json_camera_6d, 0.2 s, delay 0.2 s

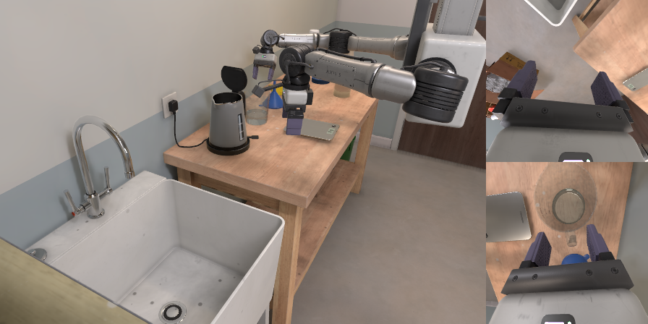R 90 -391 1688, -18 98 6, -93 -19 32, 62. L 134 -111 1014, -3 84 54, 0 -54 84, 94. Base. Camera 1603, 0 -86 -51
{"right": {"position": [0.090, -0.391, 1.688], "rotation": [-0.321, 0.000, -0.947, -0.931, -0.186, 0.315], "gripper": 0.062}, "left": {"position": [0.134, -0.111, 1.014], "rotation": [-1.000, -0.023, -0.018, -0.003, -0.535, 0.845], "gripper": 0.094}, "base": [0.000, 0.000, 0.000]}

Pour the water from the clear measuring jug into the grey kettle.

{"right": {"position": [0.097, -0.384, 1.713], "rotation": [-0.321, 0.001, -0.947, -0.931, -0.186, 0.315], "gripper": 0.058}, "left": {"position": [0.133, -0.111, 1.014], "rotation": [-1.000, -0.023, -0.018, -0.003, -0.535, 0.845], "gripper": 0.094}, "base": [0.000, 0.000, 0.000]}
